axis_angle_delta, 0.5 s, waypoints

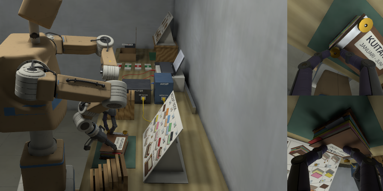R 314 -14 65, 54 36 -76, -55 84 0, 33, tips 0 -25 146, 0 25 147. L 320 129 75, -1 0 -100, 47 -88 0, 19, tips 0 18 146, 0 -17 147. Base. Camera 192 -1340 859, 19 91 -37, 98 -19 2

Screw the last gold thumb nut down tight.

right position: -0.1 -0.1 -0.4; rotation: -0.46 0.88 0.13 0.5; gripper: 3.4; thumb: 0.0 -0.1 0.1; index: 0.0 0.0 0.0
left position: 0.0 0.0 0.1; rotation: -0.01 -0.04 -1.00 12.1; gripper: 0.0; thumb: 0.0 -3.0 -1.6; index: 0.0 4.3 -2.8
